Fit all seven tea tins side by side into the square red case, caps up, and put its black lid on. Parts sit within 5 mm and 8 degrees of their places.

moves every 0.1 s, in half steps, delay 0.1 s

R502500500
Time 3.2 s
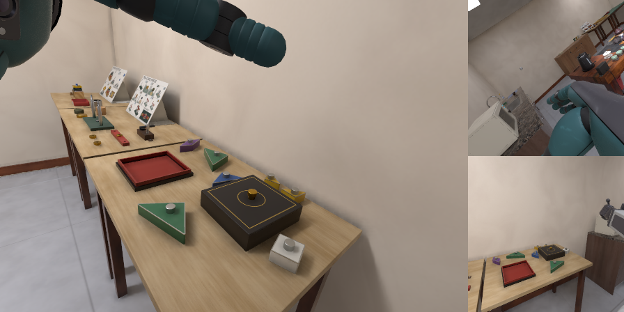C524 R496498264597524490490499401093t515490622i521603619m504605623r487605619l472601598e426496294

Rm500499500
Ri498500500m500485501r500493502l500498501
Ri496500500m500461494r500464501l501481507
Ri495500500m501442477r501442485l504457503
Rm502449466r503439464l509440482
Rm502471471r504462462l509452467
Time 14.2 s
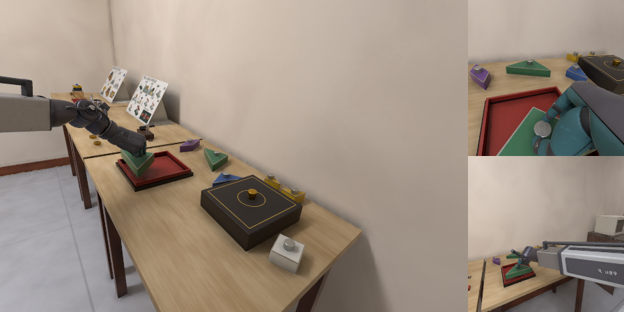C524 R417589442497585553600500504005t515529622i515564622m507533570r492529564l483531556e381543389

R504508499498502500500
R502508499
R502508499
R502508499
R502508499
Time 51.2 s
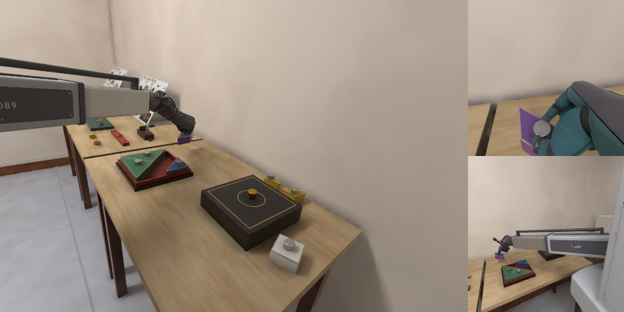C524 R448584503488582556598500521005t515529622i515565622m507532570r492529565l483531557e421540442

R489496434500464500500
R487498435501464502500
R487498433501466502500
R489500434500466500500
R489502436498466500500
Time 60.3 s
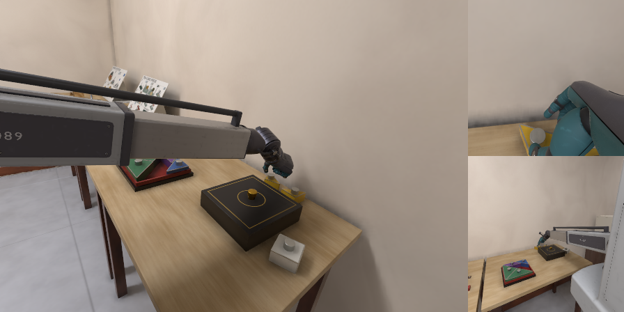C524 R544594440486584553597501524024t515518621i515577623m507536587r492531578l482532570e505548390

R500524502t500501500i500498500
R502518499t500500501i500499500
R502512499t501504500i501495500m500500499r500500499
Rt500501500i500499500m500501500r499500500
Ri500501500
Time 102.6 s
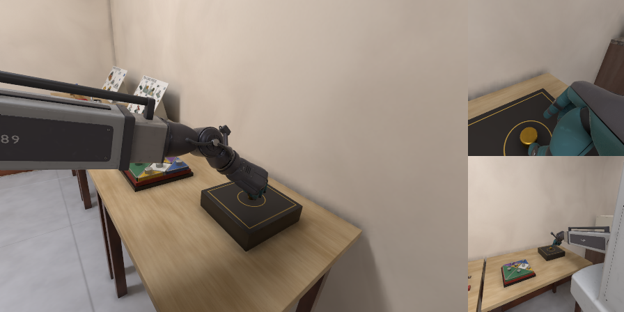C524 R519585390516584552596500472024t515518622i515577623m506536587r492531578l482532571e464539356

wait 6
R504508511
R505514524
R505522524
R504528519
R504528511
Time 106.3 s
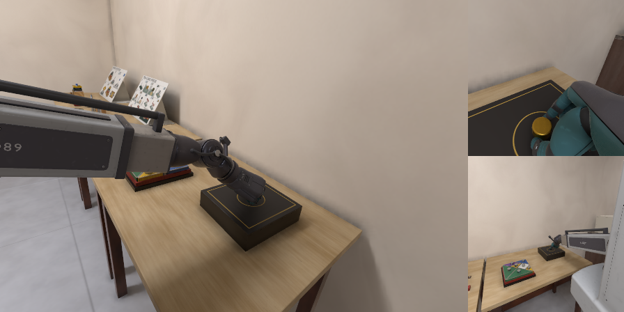C524 R520594396516584552596500472008t515526622i515565623m507532572r492528565l483530557e465547361

R500468498
R500446498
R500428498
R502432499
R502446499
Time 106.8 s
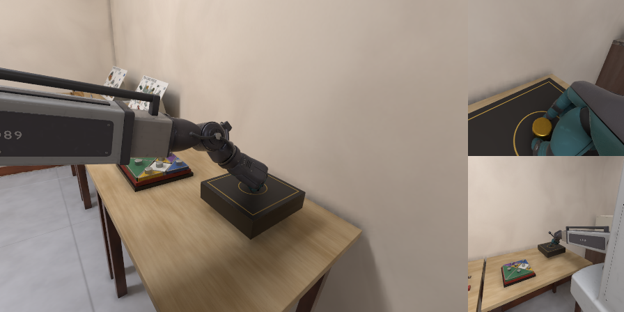C524 R519581396516584552596500472008t514526622i515564623m507533570r492529565l483531557e464538360

R502470499
hold
hold
R500498500
R500496500
R493484503
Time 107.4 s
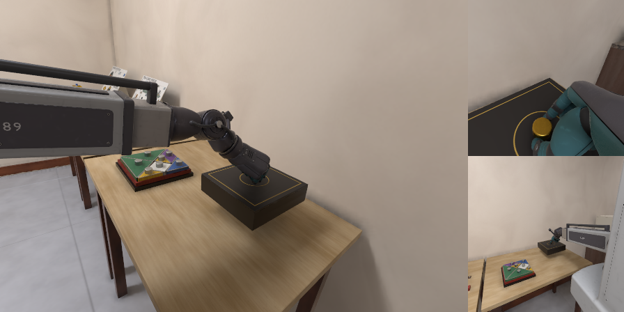C524 R520576396516584552596500472008t514526622i515564623m507533570r492529565l483531557e464533360

R484472508
R461466524500500502500
R437468539
R420474551498500501500t505521493r500500498
R413480555
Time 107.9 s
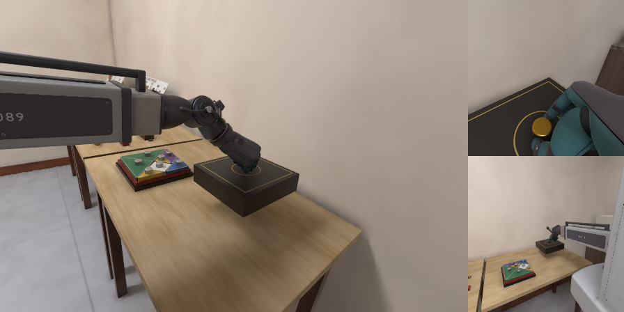C524 R513571400515584552596500472008t514526622i515564623m507533570r492529565l483531557e457527364

R411486555497498503500
R409490556497498503500
R410492557497500503500
R410494557497500503500
R410496557
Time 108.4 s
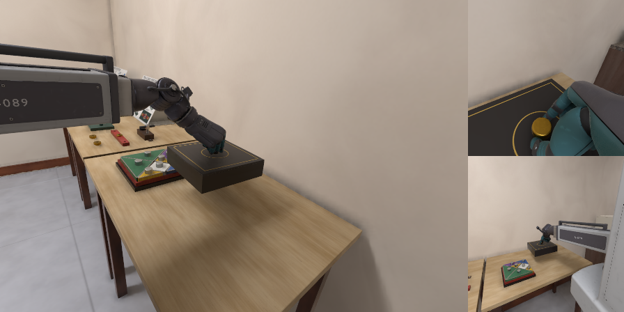C524 R486567417514586549596501471008t516525622i515564622m507533570r492529564l483531557e436524377

R410498557497498503500
R410498557
R410498557497500503500
R410500557497500503500
R410500557497498503500
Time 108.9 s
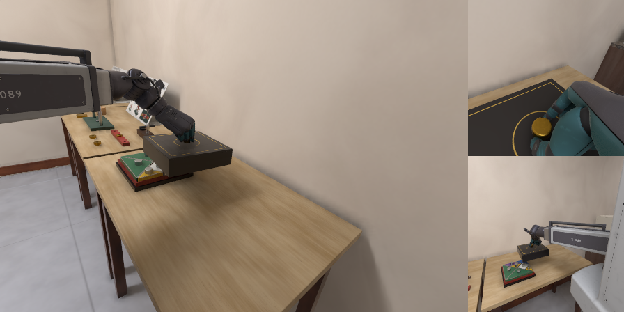C524 R460566433513587547596501471008t516525622i515564622m507533570r492529564l483531557e417522391

R413504555497498503500
R410510557497498503500
R415522554497500503500
R425534548497500503500
R449542533
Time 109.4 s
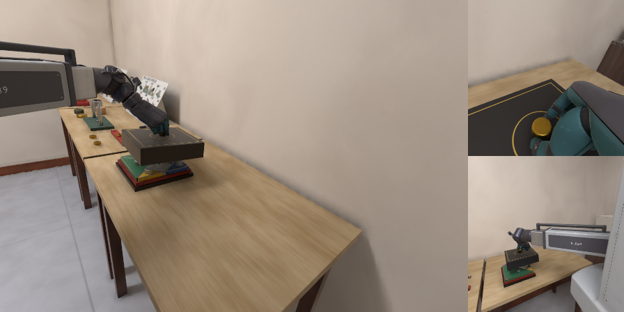C524 R435569448512589544596501471008t516525622i515564622m507533570r492529564l483531557e397524406

R475542517
R493524504
R500506500
Rt501521493
hold
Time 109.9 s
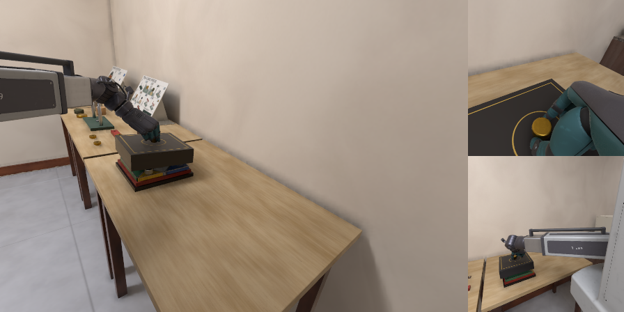C524 R427578453511589544596502471008t516525622i515564622m507533570r492529564l483531557e391531411

hold
hold
hold
R504498499
hold
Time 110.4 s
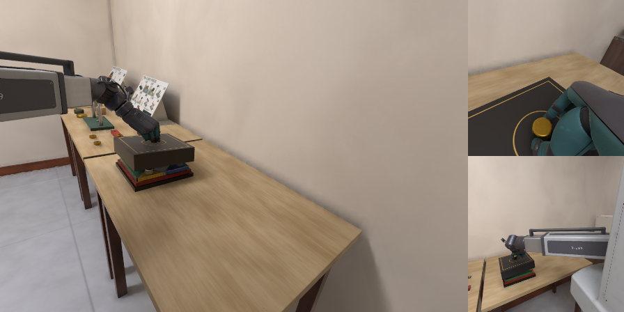C524 R427578453511589544596502471008t514525622i515564622m507533570r492529564l483531557e391531411

Rt504521493
hold
hold
R502498499
R502504499500498502500
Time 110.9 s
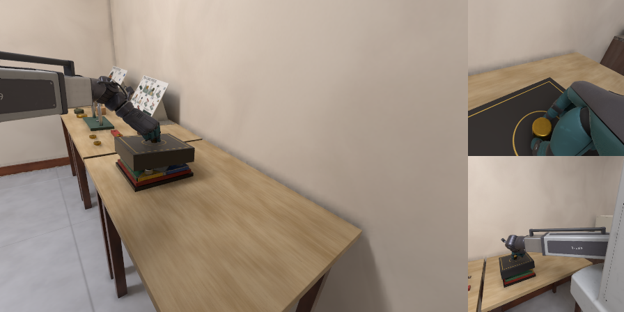C524 R428578453511589544596502471008t515525622i515564622m507533570r492529564l483531557e392531411

R502508499
R504508499
R502506499500500502500
R502506499
R502508499
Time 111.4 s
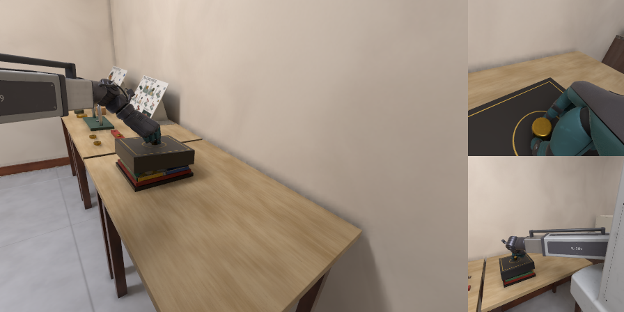C524 R428580453510590543596503472008t515525622i515564622m507533570r492529564l483531557e392533411

R502508500
R502508500
R502508499
R501506496
R502504492
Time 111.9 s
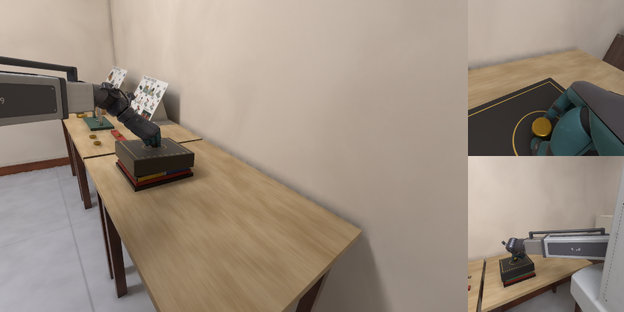C524 R428583453510590543596503472008t515525622i515564622m507533570r492529564l483531557e392535412

R502502490
R503500488
R501502488502500499500
R500504490504500499500
R502504492506500499500
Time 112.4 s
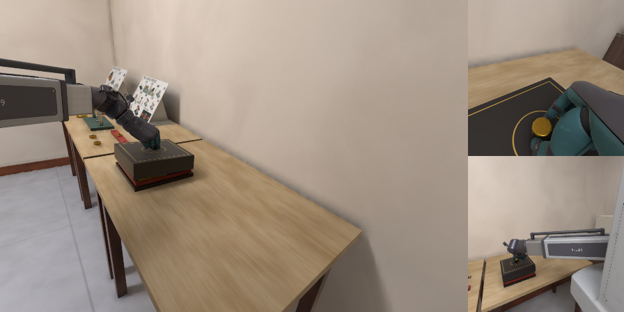C524 R427585451510589544596503472008t515525622i515564622m507533570r492529564l483531557e392536409

R502506492508500500500
R501508494510500500500
R501508496508500500500
R503508497508500500500
R502508499508500500500
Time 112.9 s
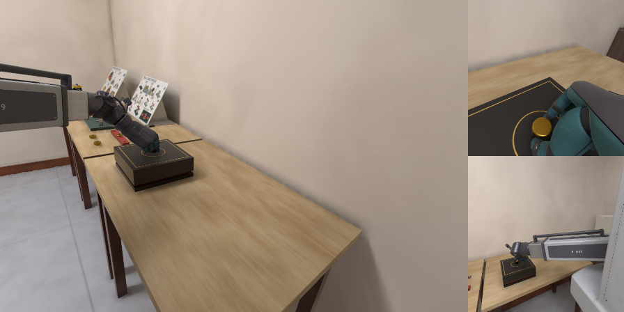C524 R427587450511586551596504472008t515525622i515564622m507533570r492529564l483531557e392540405

R502508499
R502508499504500501500
R502506499
hold
hold
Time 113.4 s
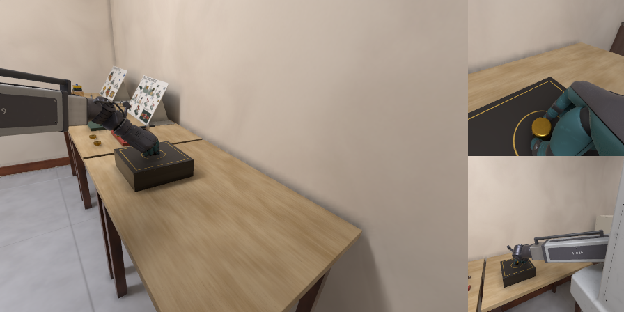C524 R427590450511583555596506473008t515525622i515564622m507533570r492529564l483531557e392543403

R502502500t502511497i501491498r500500499l500500501
Rt499500500i500501500r500500499l500500499
Rt500499500r499500500l501500500
Rt500499500r499500500l501500500
Rt500499500i499500500r500500501l500500501
Rt500499500i500501500r501500500
Rt500495500i500505501m500500501
Rt500493500i500511500m500502505r499501505l500500505
Ri500514500m500501510r499501506l500499507
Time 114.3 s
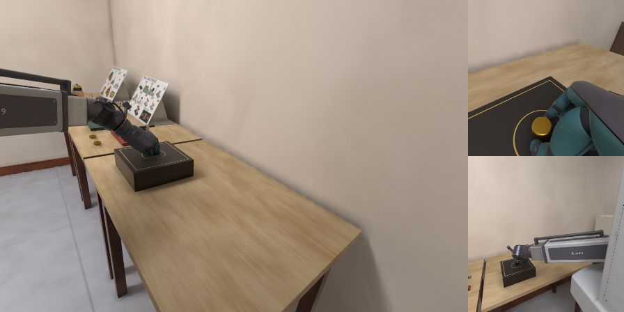C524 R427590450511583555596506473013t515522622i515567623m507533570r493529565l483531557e391543403

Rt500497500i500513499m500500510l500500506
Rt500501500i500509499m499502509r500501503l500500506
Rt500501500m499503507r500501503l500502508
R502494499i499502499m499502505r500501503
R502482499i499499500m500501503r499501503
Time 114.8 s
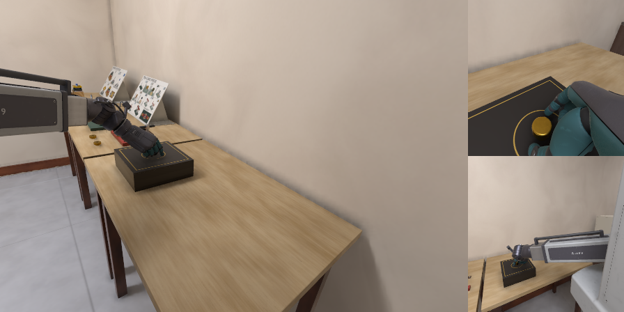C524 R427590450511583555596506473026t515518622i516582623m506534582r492530572l482531565e391543403

R502466499t500496500i499500501r499500503
R503448497t500492500i500502501
R501434494t500489500i500506500
R499420487t500490500i500506499
R498416483t500494500m500500501
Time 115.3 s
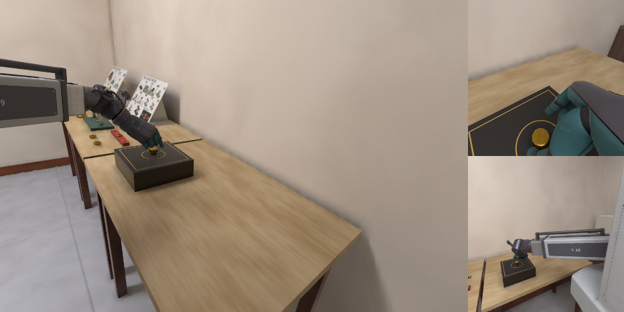C524 R427579449510583555596506473035t515511622i515585623m506536586r491531578l481532570e391534402

R497422479i500502500
R496436481
R497450485
R500466490
hold
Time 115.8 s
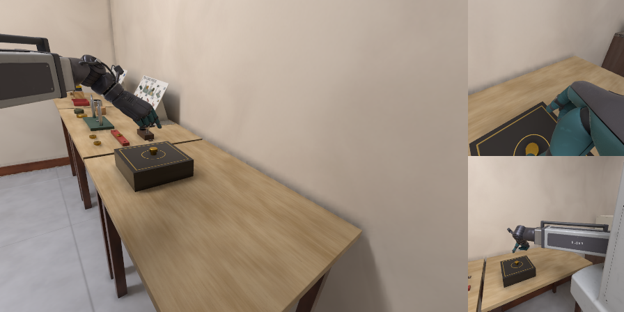C524 R426561445510583555596506473043t515505622i515590622m506536587r491531578l481532570e390518397

hold
hold
hold
hold
hold
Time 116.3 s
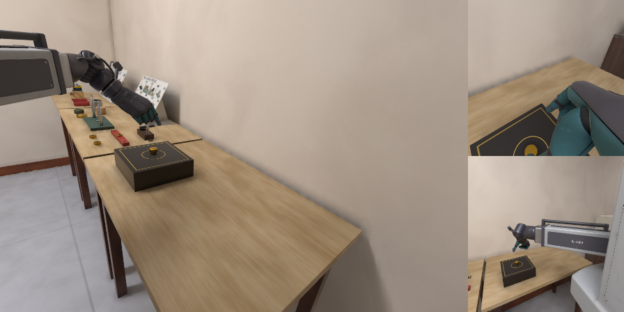C524 R426558444511583555596506473043t515505622i515590622m506536587r491531578l481532570e390517397

hold
hold
hold
hold
hold
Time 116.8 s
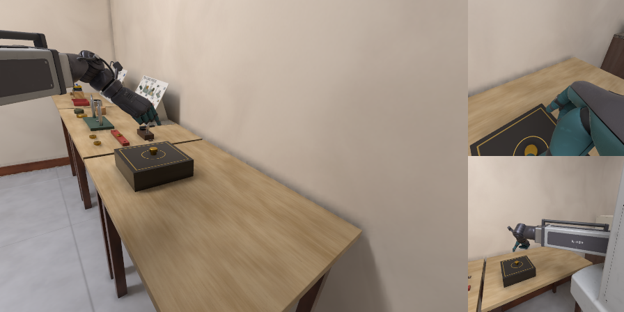C524 R426558444511583555596506473043t515505622i515590622m506536587r491531578l481532570e390517397

done
